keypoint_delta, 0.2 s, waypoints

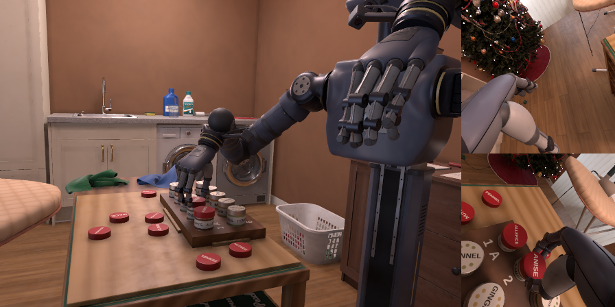R -78 249 816, -3 100 0, -60 -1 -80, 41, tips 14 18 124, 23 75 125, 5 74 125, -10 43 56, -22 42 51. L 182 33 421, 0 100 0, 76 0 65, 96, tips 15 12 123, 21 -106 124, 4 -106 125, -13 -107 122, -28 -104 102. Base. Camera 334, 1 16 99, 100 -4 0

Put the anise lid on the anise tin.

R500504500493500489510501512t504544483i498476493m500477491r500500500l500500500 L500501500 B500500500
